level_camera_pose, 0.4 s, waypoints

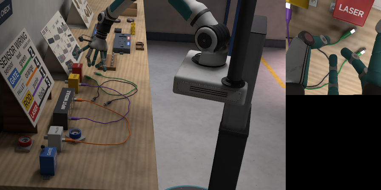R -212 803 1879, -25 95 -17, 56 28 78, 30, tips 0 -23 147, 111 -36 131, 14 19 147, -14 18 147, -113 -37 129. Base. Camera 902, 3 46 89, 100 -7 0
R447701720475595483556528578030t500500500i500500500m500500500r500500500l500500500 B500500500

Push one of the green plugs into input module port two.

R447703722475595483556528578030t500499500i502499498
